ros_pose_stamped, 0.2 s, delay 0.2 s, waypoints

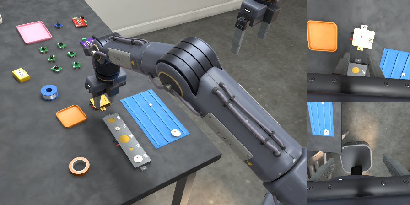R 438 -79 1073, 0 0 -100, 0 -100 0, 110. L 686 220 832, 17 -2 -99, -8 -100 1, 40. Camera 84 637 1544, 49 -52 -70, -67 -74 8
right_pose: {position: {x: 0.4377, y: -0.0794, z: 1.0731}, orientation: {x: 1.000, y: 0.000, z: -0.001, w: 0.000}}
right_gripper: {position: 0.1100}
left_pose: {position: {x: 0.6863, y: 0.2197, z: 0.8320}, orientation: {x: 0.996, y: -0.042, z: 0.084, w: 0.008}}
left_gripper: {position: 0.0400}

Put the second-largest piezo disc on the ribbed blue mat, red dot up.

right_pose: {position: {x: 0.4380, y: -0.0794, z: 1.0729}, orientation: {x: 1.000, y: 0.000, z: -0.001, w: 0.000}}
left_pose: {position: {x: 0.5894, y: 0.2405, z: 0.8312}, orientation: {x: 0.998, y: -0.044, z: 0.046, w: 0.019}}
